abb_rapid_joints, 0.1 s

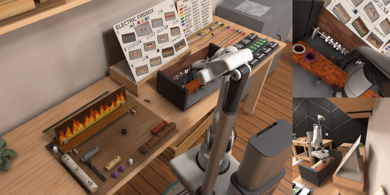R joints 44 13 113 36 44 -97, 535 -295 48, 1 -3 -100, 99 12 0, 62, tips 22 25 177, 34 108 178, 9 108 178, -15 60 80, -31 59 73. Torso joints 410. Base. Camera -446 726 1199, 61 -40 -68, -54 -84 0
MoveAbsJ [43.5,12.8,113.0,36.4,43.8,-96.9], vmax, fine, tool0;
g_MoveTo 61.8;
Set_thumb [22.2,25.1,176.6];
Set_index [34.1,108.0,178.1];
Set_middle [9.1,108.4,178.0];
Set_ring [-14.6,60.5,79.9];
Set_little [-31.2,58.9,72.9];
Set_torso [410.5];
Set_base [0.0,0.0,0.0];

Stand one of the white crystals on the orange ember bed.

g_MoveTo 69.0;
Set_thumb [21.3,20.7,176.6];
Set_index [34.1,111.0,178.1];
Set_middle [9.1,111.3,178.0];
Set_ring [-14.6,57.5,90.0];
Set_little [-30.2,55.9,80.8];
Set_base [-0.1,0.1,0.0];
